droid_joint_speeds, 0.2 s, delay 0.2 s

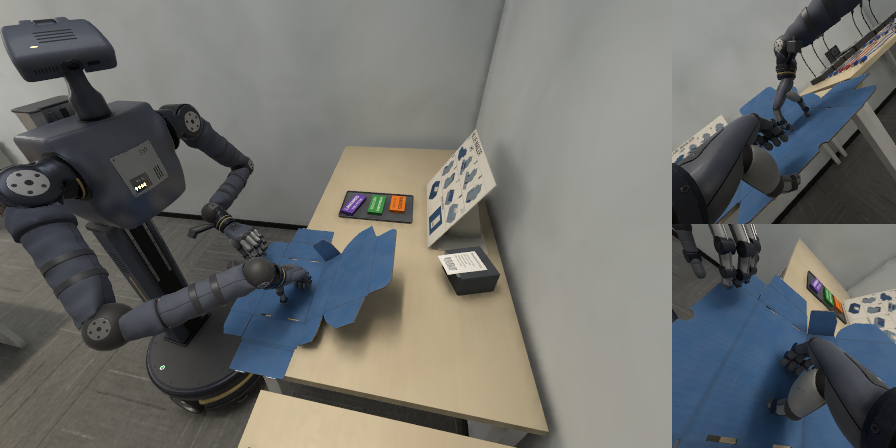R joints 45 23 -56 83 72 -65 -47, 526 -24 18, 6 0 -100, 6 100 1, 52, tips 15 13 125, 21 81 125, 4 80 125, -12 81 122, -28 83 109. L joints 4 41 -73 130 -54 -61 79, 351 51 40, 55 -18 -81, -78 25 -58, 52, tips 15 -14 124, 21 -80 125, 4 -81 125, -12 -81 122, -27 -83 109. Torso joints 663. Base. Camera 879 -510 721, -29 73 -62, 94 33 -6

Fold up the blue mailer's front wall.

[0.00, 0.00, 0.00, 0.00, 0.00, 0.00, 0.00, 0.49, 0.000, 0.000, 0.000, 0.000, 0.000, 0.000, 0.000, 0.000, 0.000, 0.000, 0.000, 0.000, 0.000, 0.000, 0.000, -0.07, -0.09, 0.02, -0.43, -0.24, 0.22, 0.32, 0.46, 0.000, 0.000, 0.000, 0.000, 0.000, 0.000, 0.000, 0.000, 0.000, 0.000, 0.000, 0.000, 0.000, 0.000, 0.000, 0.000, 0.000, 0.000, 0.00]
